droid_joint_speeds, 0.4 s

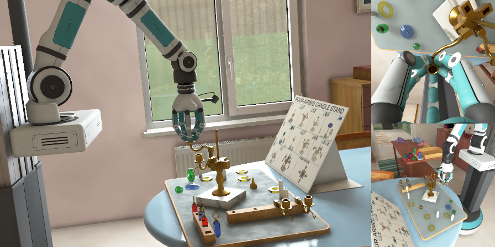R joints -23 20 122 1 39 154, 464 174 230, 0 0 -100, -67 -75 0, 16, tips 0 -17 146, 15 -5 147, 10 12 146, -9 13 146, -16 -5 146. Torso joints 707. Base. Camera 434 -1369 543, 1 99 -17, 100 -3 -9

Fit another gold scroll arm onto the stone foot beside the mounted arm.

[0.01, 0.01, 0.02, -0.03, -0.05, 0.02, 0.99, 0.000, 0.000, 0.000, 0.000, 0.000, 0.000, 0.000, 0.000, 0.000, -0.002, -0.001, 0.000, 0.000, 0.000, 0.000, 0.000, 0.000, 0.000, 0.000]
